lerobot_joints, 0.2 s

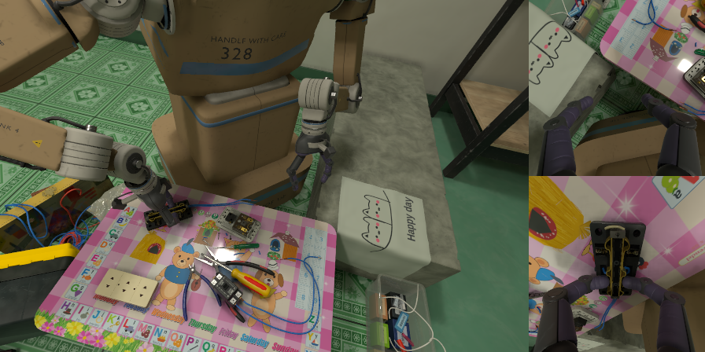R joints 61 77 -82 135 -49 -29 -43, 248 -301 278, 3 26 -96, -99 13 0, 17, tips 0 -18 130, 0 15 131. L joints 43 5 -63 120 5 -112 139, 377 41 352, 35 -6 -93, -18 -98 0, 72, tips 0 45 146, 0 -44 147. Torso joints 17. Camera 638 -340 890, -48 40 -78, 53 84 11
{"right_j1.pos": 60.9, "right_j2.pos": 76.6, "right_j3.pos": -81.8, "right_j4.pos": 135.1, "right_j5.pos": -48.7, "right_j6.pos": -28.8, "right_j7.pos": -42.5, "right_grip.pos": 13, "right_thumb_x.pos": 0.0, "right_thumb_y.pos": -18.3, "right_thumb_z.pos": 130.4, "right_index_x.pos": 0.0, "right_index_y.pos": 15.1, "right_index_z.pos": 131.1, "left_j1.pos": 43.0, "left_j2.pos": 5.2, "left_j3.pos": -63.1, "left_j4.pos": 120.4, "left_j5.pos": 5.4, "left_j6.pos": -111.8, "left_j7.pos": 138.8, "left_grip.pos": 57, "left_thumb_x.pos": 0.0, "left_thumb_y.pos": 44.8, "left_thumb_z.pos": 146.3, "left_index_x.pos": 0.0, "left_index_y.pos": -43.7, "left_index_z.pos": 147.0, "t1.pos": 16.8}

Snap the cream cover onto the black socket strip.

{"right_j1.pos": 61.1, "right_j2.pos": 76.5, "right_j3.pos": -81.8, "right_j4.pos": 135.2, "right_j5.pos": -49.1, "right_j6.pos": -28.9, "right_j7.pos": -42.2, "right_grip.pos": 19, "right_thumb_x.pos": 0.0, "right_thumb_y.pos": -22.8, "right_thumb_z.pos": 130.5, "right_index_x.pos": 0.0, "right_index_y.pos": 19.6, "right_index_z.pos": 131.0, "left_j1.pos": 42.9, "left_j2.pos": 5.2, "left_j3.pos": -63.1, "left_j4.pos": 120.4, "left_j5.pos": 5.4, "left_j6.pos": -111.8, "left_j7.pos": 138.8, "left_grip.pos": 57, "left_thumb_x.pos": 0.0, "left_thumb_y.pos": 44.9, "left_thumb_z.pos": 146.2, "left_index_x.pos": 0.0, "left_index_y.pos": -44.1, "left_index_z.pos": 147.0, "t1.pos": 16.8}
